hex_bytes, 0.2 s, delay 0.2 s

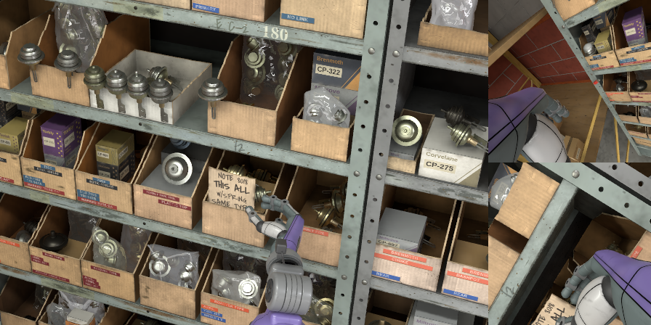R 57 889 1299, -66 -9 75, 75 0 66, 26, tips 15 26 124, 23 67 125, 6 67 125, -10 41 66. L -570 849 1223, 0 100 0, 41 0 -91, 96, tips 15 12 123, 21 -106 124, 4 -106 125, -13 -107 122. Camera 1028, 2 52 85, 100 -3 0

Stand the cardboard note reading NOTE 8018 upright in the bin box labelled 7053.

80886A82A8F174A810B99800800800800800800800800800800800800800800800800800800000800800800800800800800800800800800800
